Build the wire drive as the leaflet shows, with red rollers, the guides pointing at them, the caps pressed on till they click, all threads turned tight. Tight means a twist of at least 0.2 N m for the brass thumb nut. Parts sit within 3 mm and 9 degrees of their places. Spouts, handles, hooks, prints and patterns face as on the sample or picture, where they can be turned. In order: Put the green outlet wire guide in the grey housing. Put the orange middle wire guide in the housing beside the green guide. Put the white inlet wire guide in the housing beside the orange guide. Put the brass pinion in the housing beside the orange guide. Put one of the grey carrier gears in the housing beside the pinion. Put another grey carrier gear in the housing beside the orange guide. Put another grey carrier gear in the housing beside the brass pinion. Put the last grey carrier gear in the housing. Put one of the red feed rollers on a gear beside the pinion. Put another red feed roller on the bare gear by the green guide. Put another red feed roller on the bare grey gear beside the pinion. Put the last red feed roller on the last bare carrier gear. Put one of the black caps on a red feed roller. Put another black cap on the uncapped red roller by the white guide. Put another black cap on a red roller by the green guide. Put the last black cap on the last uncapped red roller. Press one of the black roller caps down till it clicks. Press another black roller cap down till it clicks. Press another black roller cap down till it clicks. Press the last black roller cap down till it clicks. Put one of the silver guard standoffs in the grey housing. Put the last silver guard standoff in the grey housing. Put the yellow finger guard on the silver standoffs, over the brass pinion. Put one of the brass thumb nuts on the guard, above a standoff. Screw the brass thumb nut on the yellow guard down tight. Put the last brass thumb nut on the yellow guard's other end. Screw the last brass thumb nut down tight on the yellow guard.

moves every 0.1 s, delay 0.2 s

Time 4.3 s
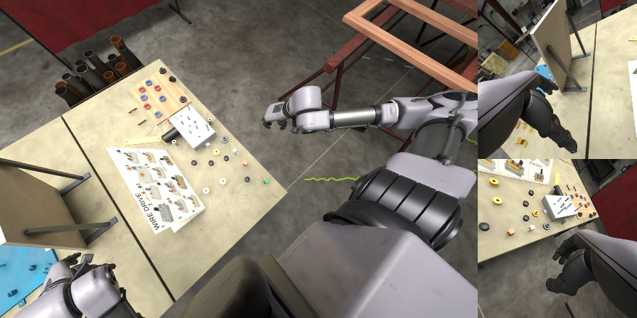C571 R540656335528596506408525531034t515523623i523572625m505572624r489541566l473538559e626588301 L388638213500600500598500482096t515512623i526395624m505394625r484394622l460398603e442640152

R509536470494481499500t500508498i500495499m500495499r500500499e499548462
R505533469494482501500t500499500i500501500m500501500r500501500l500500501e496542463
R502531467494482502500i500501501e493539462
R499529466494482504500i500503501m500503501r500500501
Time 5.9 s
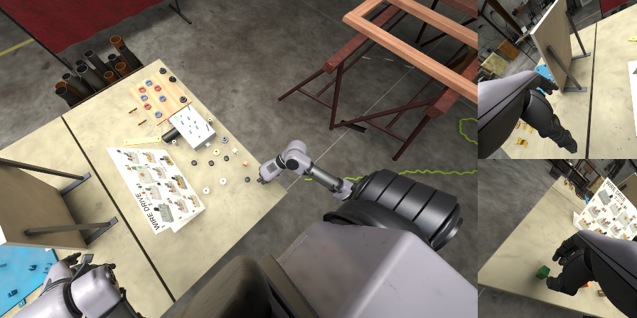C571 R534692288500600500414500449033t515523624i523571626m505571625r489540566l473538560e612634249 L388638213500600500598500482096t515512623i526395624m505394625r484394622l460398603e442640152

hold
R501506498
R502516496500502500500
R502520495
R502519497
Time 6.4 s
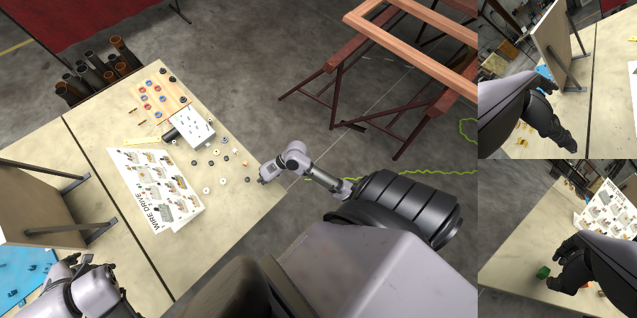C571 R534694287500600500414500449033t515523624i523571626m505571625r489540566l473538560e610635247 L388638213500600500598500482096t515512623i526395624m505394625r484394622l460398603e442640152

R501514500
R500509501
R499505500
hold
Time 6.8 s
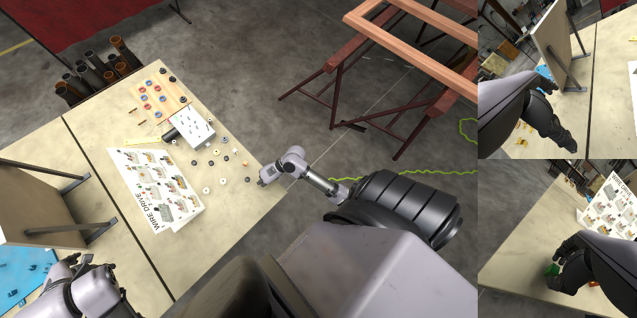C571 R535701286500600500413500450033t515523624i523571626m505571625r489540566l473538560e608636244 L388638213500600500598500482096t515512623i526395624m505394625r484394622l460398603e442640152

R500501500
hold
Ri500499500
Rt500503501i500495500m500497501
Rt500504501i499494500m500495501
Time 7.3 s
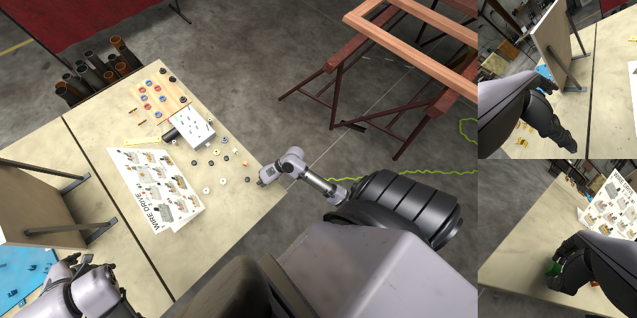C571 R534702286500600500413500450033t515523624i523570626m505571625r489540566l473538560e607637243 L388638213500600500598500482096t515512623i526395624m505394625r484394622l460398603e442640152

Rt500504500i499494500m500495500
Rt500505500i499494500m500493500
Rt500505500i499494500m500494500
Rt500505500i499494500m500494500
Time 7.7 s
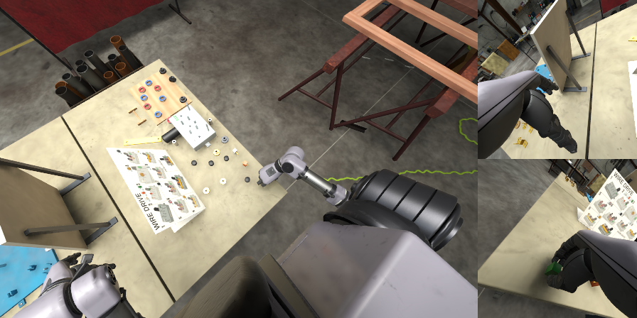C571 R534702286500600500413500450022t515527624i522563626m505565626r489540566l473538560e607637243 L388638213500600500598500482096t515512623i526395624m505394625r484394622l460398603e442640152

Rt500500499i499493499m500493499
Rt500508498i500495498m500495498
Rt502523492i499490496m500491495r500500497l500500498
Rt504536486i499486494m500487493
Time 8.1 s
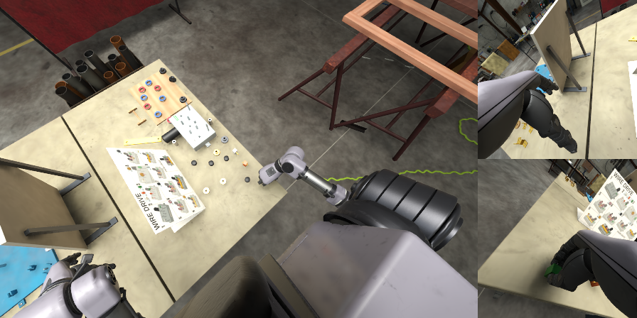C571 R534702286500600500413500450016t515527625i521558626m505558626r489540566l473538560e607637243 L388638213500600500598500482096t515512623i526395624m505394625r484394622l460398603e442640152

R500495500499502500500t504536484i499484493m500485492r500500497l500500497
R500487500499503500500i499482493r500500497
R501482504500507500500l500500498
R501480508500512500500i499482492m500484492r500500497l500500498
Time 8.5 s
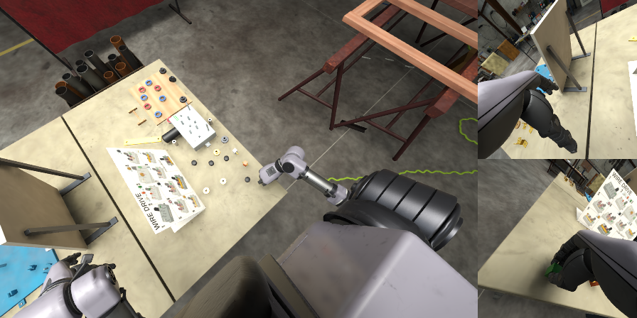C571 R534700286500600499412500452013t515531624i521559626m505559625r489540562l473538557e609636244 L388638213500600500598500482096t515512623i526395624m505394625r484394622l460398603e442640152

R501481513500516500500i498481492r500501497l500500498
R501483517500518500500
R502485519500519500500r500501497l500501498
R502487521500519500500
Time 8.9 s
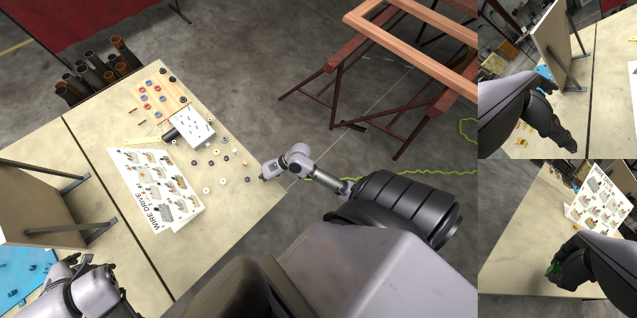C571 R535692291500600499404500472013t515531624i521559626m505559625r488541558l473538554e617629249 L388638213500600500598500482096t515512623i526395624m505394625r484394622l460398603e442640152

R502489523501519500500
R501490523501519500500t505534485r500501499l500501498
R502491523500519501500
R502491524500519501500
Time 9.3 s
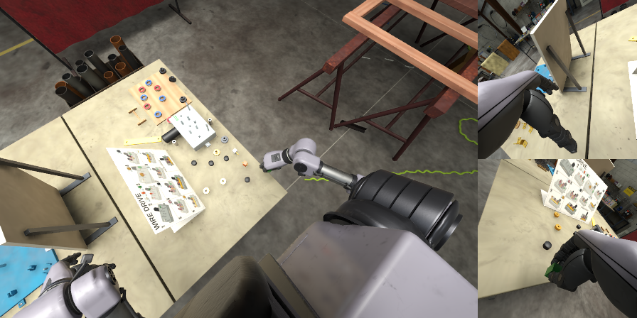C571 R536687301500600500400500500013t515531624i521559626m505559625r488542556l473539552e623624255 L388638213500600500598500482096t515512623i526395624m505394625r484394622l460398603e442640152

R503492525500519500500
R502493525500519500500
R502494525501519500500
R502494525501519500500
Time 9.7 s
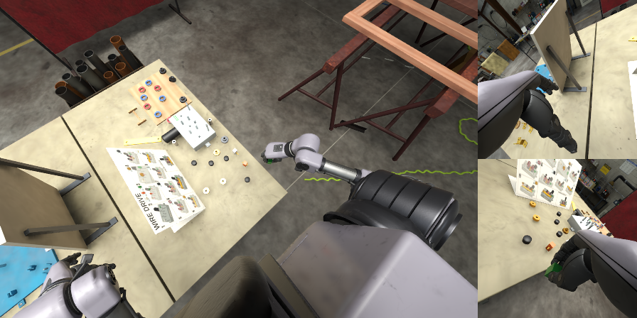C571 R537683311499600499404500527013t515531624i521559626m505559625r488543556l472539551e625620260 L388638213500600500598500482096t515512623i526395624m505394625r484394622l460398603e442640152

R502495525500520500500
R502495525500519499500
R502496525500519499500
R501496524501519500500
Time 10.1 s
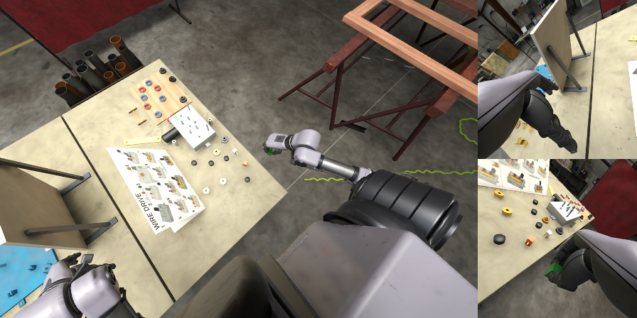C571 R538681322500600499415500553013t515531624i521559626m505559625r488543556l472539551e623622261 L388638213500600500598500482096t515512623i526395624m505394625r484394622l460398603e442640152

R502496523501519500500
R502496522500519500500
R502497522500519500500
R501498521501519499500
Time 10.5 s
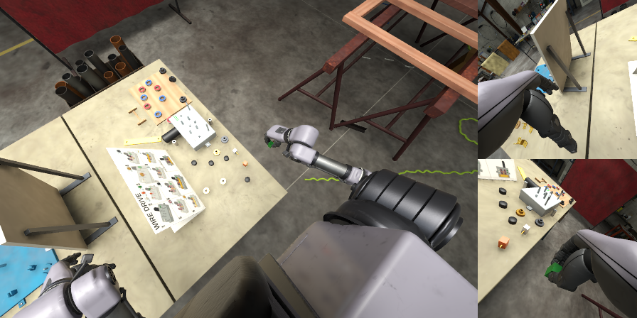C571 R538679332499600499433500574013t515531624i521559626m505559625r488543556l472539551e618627262 L388638213500600500598500482096t515512623i526395624m505394625r484394622l460398603e442640152

R501498518501518499500
R501498514500517500500
R502499509500514500500
R501500505500510500500
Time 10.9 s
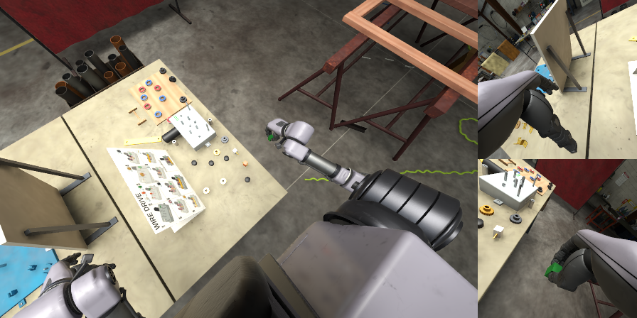C571 R539678339499600500455500589013t515531624i521559626m505559625r488543556l472539551e610634262 L388638213500600500598500482096t515512623i526395624m505394625r484394622l460398603e442640152

R500500502500506499500
hold
hold
hold
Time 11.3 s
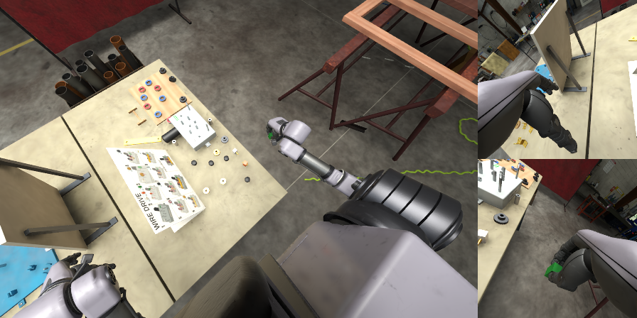C571 R539678341500600500464500593013t515531624i521559626m505559625r488543556l472539551e606637260 L388638213500600500598500482096t515512623i526395624m505394625r484394622l460398603e442640152

B500500501
B503502509
B508505522
B513509538
B517512551
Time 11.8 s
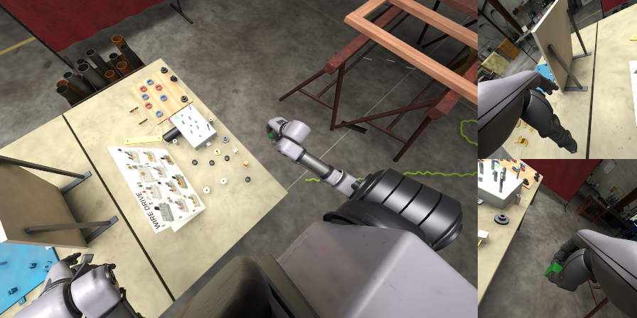C571 R536678341500600500462500593013t515531624i521559626m505559625r488543556l472539551e604637262 L387638211500600500599500484096t515512623i526395624m505394625r484394622l460398603e442640151

B520515562
B522517570
B523518574
B524519576
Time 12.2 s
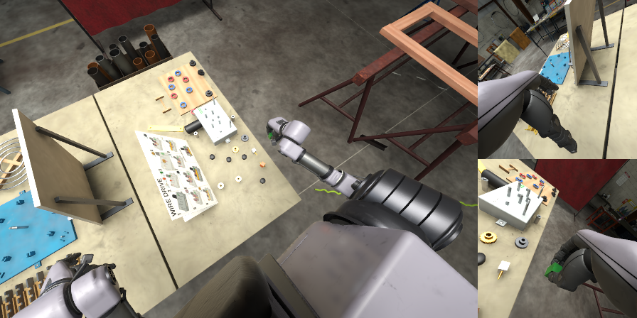C571 R531677345500600500459500591013t515531624i521559626m505559625r488543556l472539551e602636268 L387636209500600500599500488096t515512623i526395624m505394625r484394622l460398603e444639151

B523518572
B522517568
B519514558
B515511547
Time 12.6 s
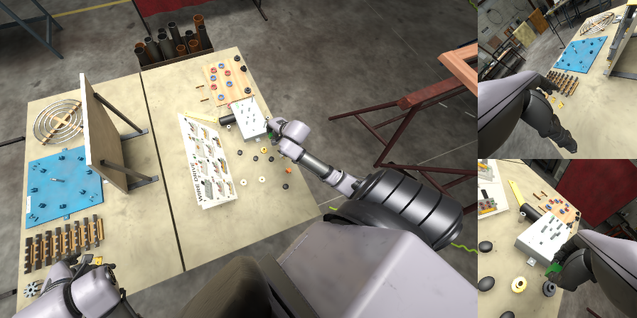C571 R531679342500600500459500591013t515531624i521559626m505559625r488543556l472539551e602638265 L386638208500600500599500487096t515512623i526395624m505394625r484394622l460398603e444641149

B511507533
B506504519
hold
hold
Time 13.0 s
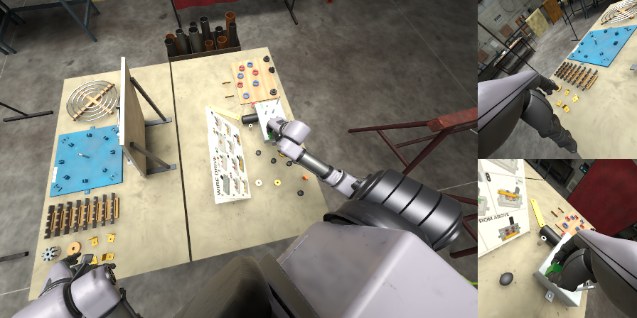C571 R538679343500600500462500593013t515531624i521559626m505559625r488543556l472539551e606638264 L389638213500600500599500484096t515512623i526395624m505394625r484394622l460398603e444641153

R501500499500500501500
hold
hold
hold
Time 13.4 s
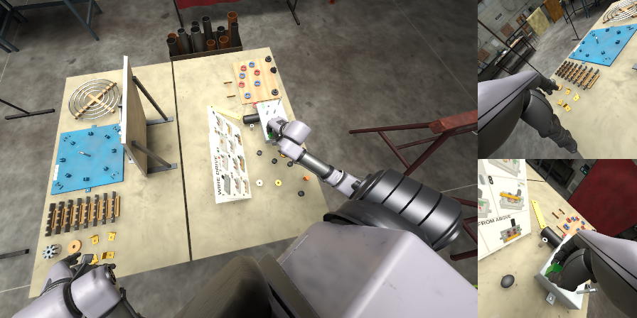C572 R541677342499600500463500593013t515531624i521559626m505559625r488543556l472539551e609635262 L391636213500600500599500483096t515512623i526395624m505394625r484394622l460398603e445639153

R500498501500504500500
R500497503500508500500t506534485i498480491l500501500
R500496508500512500500
R501495513500516500500
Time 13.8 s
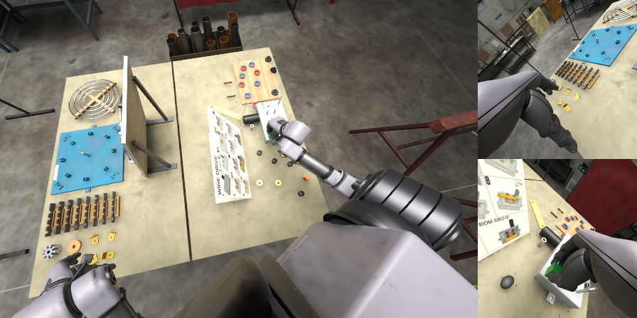C572 R541676343499600500468500595013t515531624i521559626m505559625r488543556l472540551e607636262 L391636213500600500599500483096t515512623i526395624m505394625r484394622l460398603e445639153

R501495518500519500500
R501495521500520499500
R501496523500520499500
R501496524500520500500
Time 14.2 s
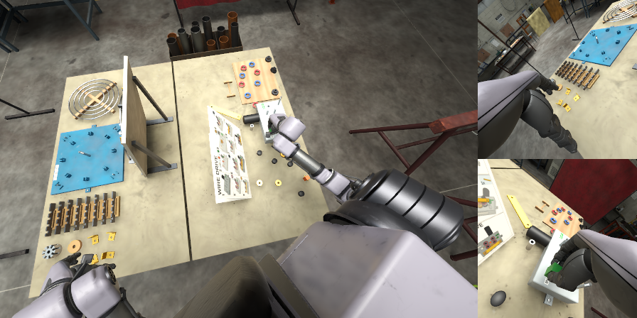C572 R541674349499600500493500600013t516531624i521559626m505559625r488543556l472540551e597641265 L391636213500600500599500483096t515512623i526395624m505394625r484394622l460398603e446639153

R502497526500521500500
R502498526500520499500
R502498526500520499500
R501499526500520499500
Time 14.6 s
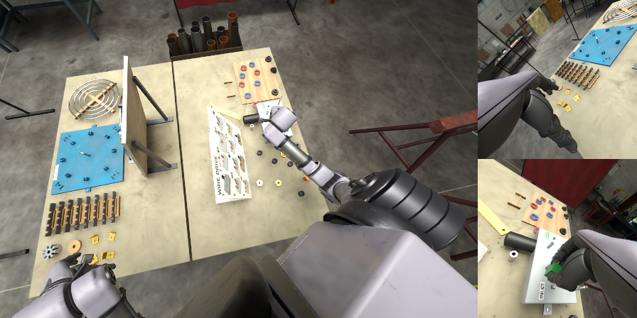C572 R542673360499600500523501597013t516531624i521559626m505559625r488543556l472540551e586643273 L391636213500600500599500483096t515512623i526395624m505394625r484394622l460398603e446639153

R501499527500520499500
R501500527501520500500
R502500527501520500500
R502501526500520499500
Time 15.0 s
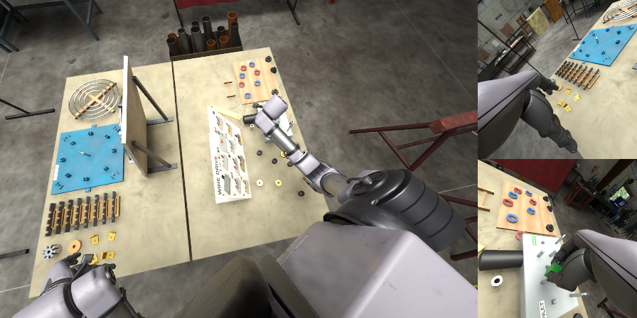C572 R542672371499600500550501587013t516531624i521559626m505559625r488543556l472540551e574643283 L391636213500600500599500483096t515512623i526395624m505394625r484394622l460398603e446639153

R502502526500520499500
R501503526500520500500
R502504526500521500500
R502505524500520499500
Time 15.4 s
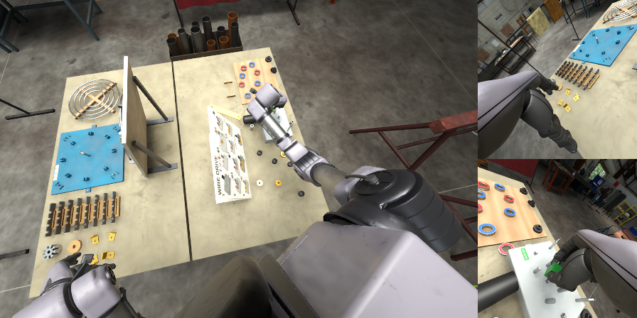C572 R543673382499600499573501568013t516531624i521559626m505559625r488543556l472540551e563639293 L391636213500600500599500483096t515512623i526395624m505394625r484394622l460398603e446639153

R502507522501520499500
R501509522501520500500t503534485m500485492
R501511519500519500500
R501514515500517500500
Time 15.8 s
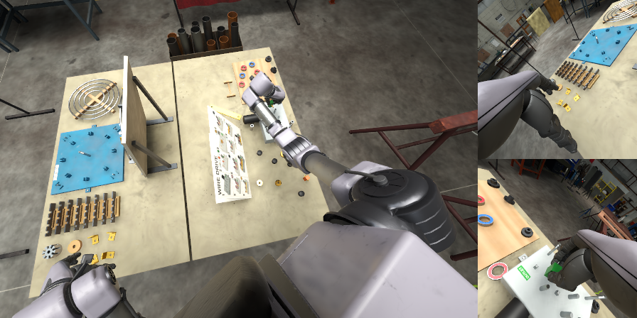C572 R544676392500600500590500544013t516531624i521559626m505559625r488543556l472540551e552631304 L391636213500600500599500483096t515512623i526395624m505394625r484394622l460398603e446639153

R500514509500513499500
R500512504500509499500
R500507501500505500500
R501502500
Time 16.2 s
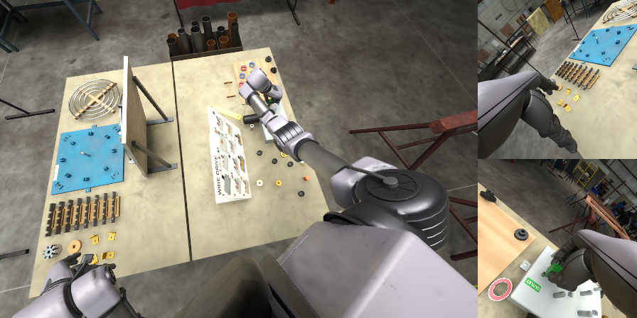C572 R544682396500600500597500525013t515531624i521559626m505559625r488543556l472540551e543621312 L391636213500600500599500483096t515512623i526395624m505394625r484394622l460398603e446639153

hold
hold
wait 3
R501500500
hold
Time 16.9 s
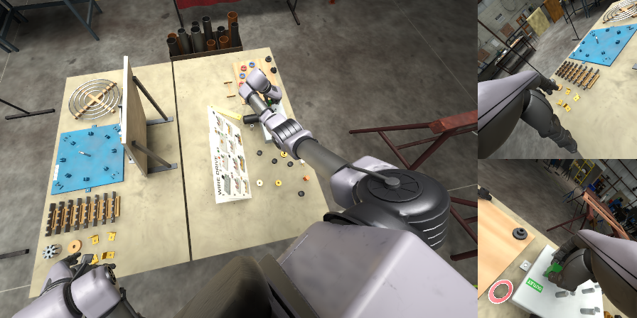C572 R544682396500600500597500524013t515531624i521559626m505559625r488543556l472540551e542621313 L391636213500600500599500483096t515512623i526395624m505394625r484394622l460398603e446639153

hold
hold
R499503501502500499500
R498506502504500499500
R498508501504501499500
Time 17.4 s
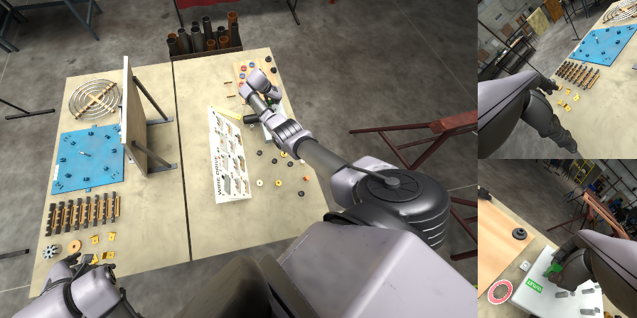C572 R544683397500600501597500524013t515531624i521559626m505559625r488543556l472540551e542621312 L391636213500600500599500483096t515512623i526395624m505394625r484394622l460398603e445639153

R500508500
R501508500
R501507499
R500508498
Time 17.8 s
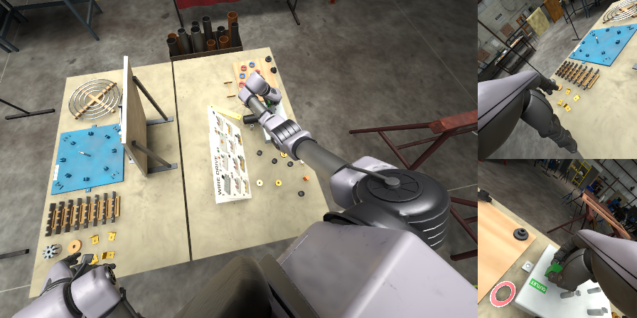C572 R544686397501600504597498523013t515531624i521559626m505559625r488543556l472540551e541621312 L391636213500600500599500483096t515512623i526395624m505394625r484394622l460398603e446639153

R500509498
R500509498
R501510497
R501512495
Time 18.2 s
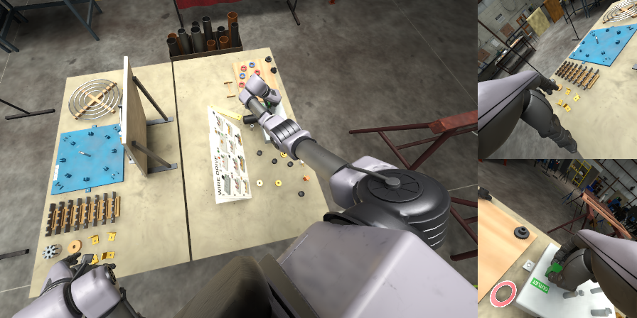C572 R544688397501600505597498523012t515531624i521558625m505559625r488543556l472540551e541621312 L391636213500600500599500483096t515512623i526395624m505394625r484394622l460398603e446639153

R501514494i499482493m500484492
hold
hold
R500507497t503527490i499486495m500488495
R499501499t501509497i500495498m500496498
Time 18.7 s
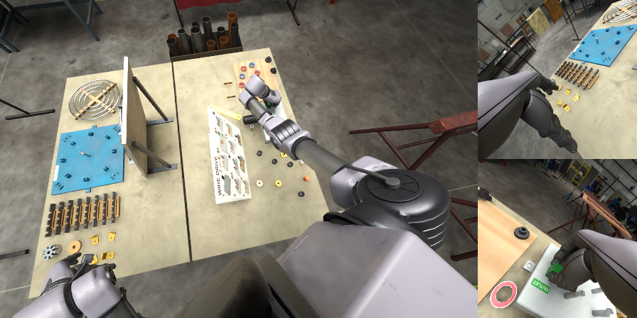C572 R544688397501600505597498523012t515531624i521558625m505558625r488543556l472540551e541621312 L391636213500600500599500483096t515512623i526395624m505394625r484394622l460398603e446639153

R499500500t500499500i500500499m500500499
Ri500500499m500500499
Ri500501500
Rt500499500m500501500
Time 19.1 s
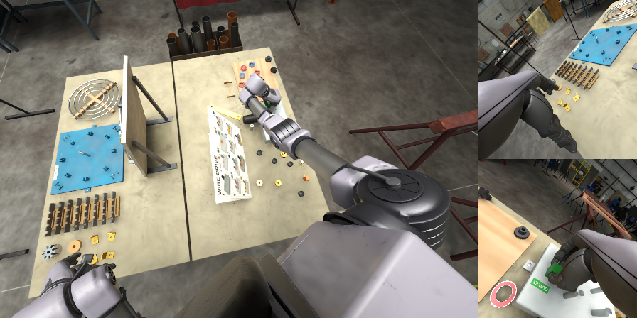C572 R544687397501600504597498523016t515529624i522560625m505560625r488543556l472540551e540620313 L391636213500600500599500483096t515512623i526395624m505394625r484394622l460398603e445639153

Rt500498500i500502500m500502500
R499499500t500496500i501507500m500506500r500499503l500499502
R499492500t500498500i501508500r500498506l500499504
R500482500t501500500i500504500r500498506l500499504
R501471500499498500500r500499506l500499505
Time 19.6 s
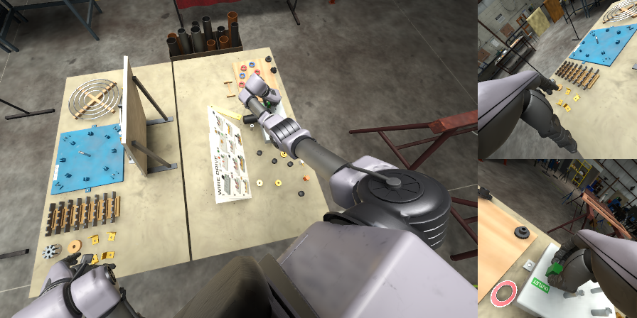C572 R544687397501600504597498523024t514526624i522565625m505565625r488542558l472540552e541620313 L391636213500600500599500483096t515512623i526395624m505394625r484394622l460398603e445639153

R501463500499497500500t500501500i500499500r500500504
R501459500498495500500t500501500i500499500r500500503l500499503
R501463500497493500500l500499502
R500472501498493501500
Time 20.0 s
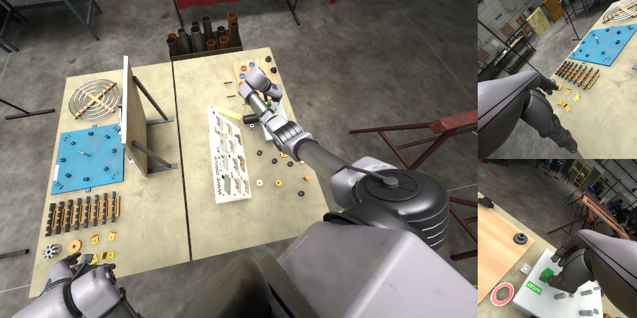C572 R544674397501600504597498526025t515526624i522567625m505567625r489540565l473538558e545623311 L391636213500600500599500483096t515512623i526395624m505394625r484394622l460398603e445639153

R500485501498495501500
R500494500499497500500
hold
hold
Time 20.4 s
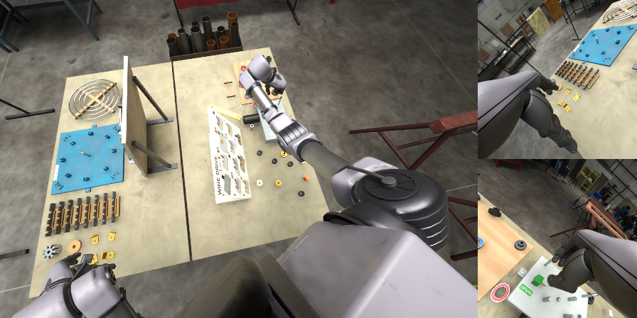C572 R544664397500600500594500534025t515527624i522567625m505567625r489540566l473538559e548624311 L391636213500600500599500483096t515512623i526395624m505394625r484394622l460398603e445639153

hold
hold
B500500495
B500500482
B500500463
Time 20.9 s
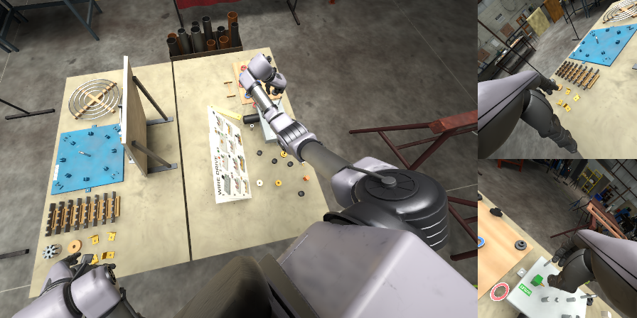C572 R545664397500600501594500534025t515527624i522566625m505567625r489540566l473538559e548624311 L391636214500600500599500483096t515512623i526395624m505394625r484394622l460398603e445639153

B499500448
B499500438
B499500440
B500500448
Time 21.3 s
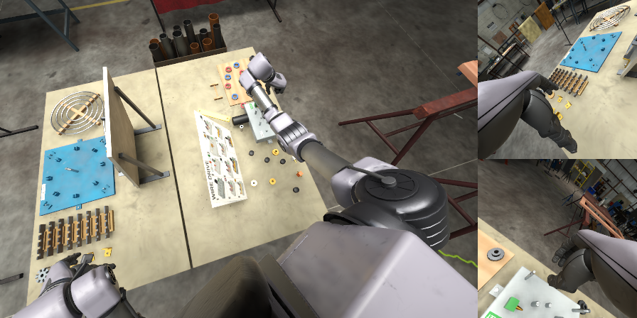C572 R552665393500600501596500529025t515527624i522566625m505567625r489540566l473538559e551625307 L388638218500600500598500478096t515512623i526395624m505394625r484394622l460398603e440640155

B500500462
B500500481
hold
hold
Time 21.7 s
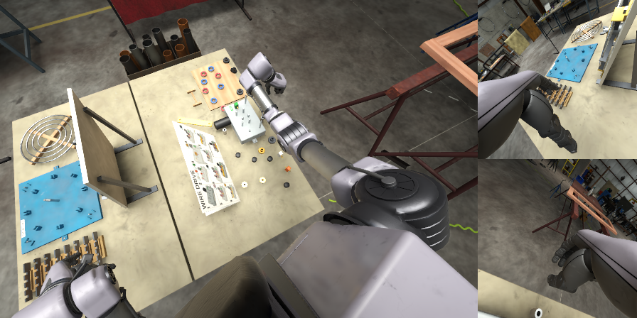C572 R546668396500600501594500534025t515527624i522566625m505567625r489540566l473538559e549628310 L391640213500600500598500483096t515512623i526395624m505394625r484394622l460398603e445643153

hold
hold
hold
hold
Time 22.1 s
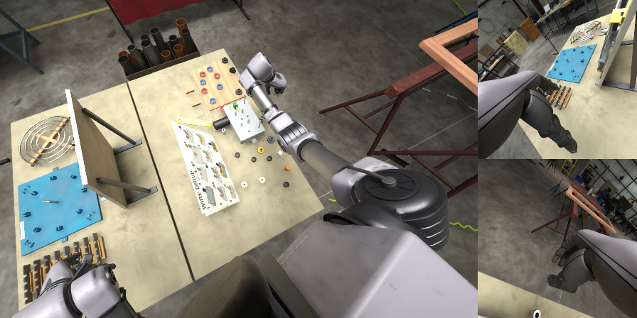C572 R544668396500600501594500535025t515527624i522566625m505567625r489540566l473538559e548628310 L391640212500600500599500484096t515512623i526395624m505394625r484394622l460398603e446643151

R502501490500498500500t500497500i500504500m500503500
R505501479500496500500t500496500m500504500
R509504464500495500500
R512504455500494500500
R513506447499494500500i500501500
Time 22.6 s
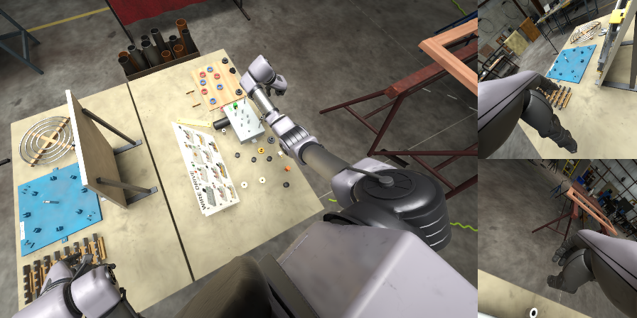C572 R545668390500600501592500538031t515524624i523570625m505570625r489540566l473538559e554635303 L391640211500600500599500484096t515512623i526395624m505394625r484394622l460398603e446643151

R513506445499494500500
R513507444499495500500
R514508444499495500500
R514509445499495500500
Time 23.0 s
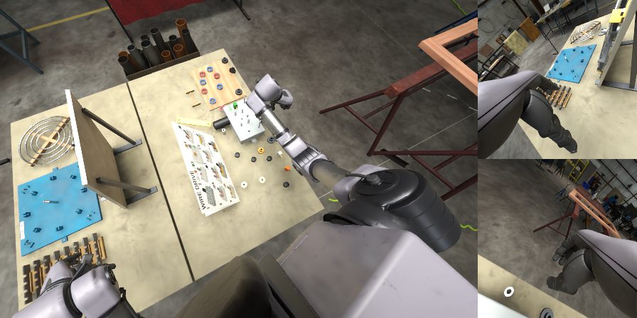C572 R551670369500600501589499546033t515523624i523571625m505571625r489540566l473538559e570645286 L391640212500600500599500484096t515512623i526395624m505394625r484394622l460398603e446642151

R513510445499495500500
R513511445499495500500
R513513444499495500500
R514515445500495500500
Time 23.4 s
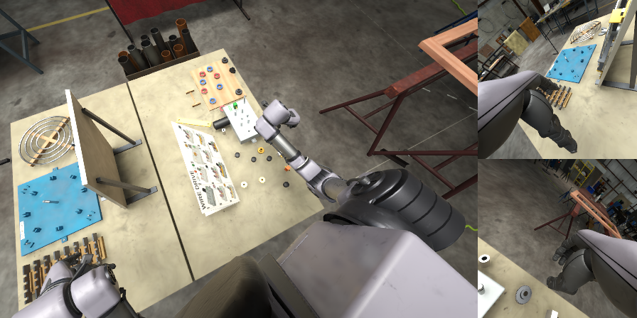C572 R556674346500600501585500553033t515523624i523571625m505571625r489540566l473538559e582650266 L391640212500600500599500484096t515512623i526395624m505394625r484394622l460398603e446642151

R513516447500495500500
R513519447499494500500
R512523448499494500500
R511527455500495500500
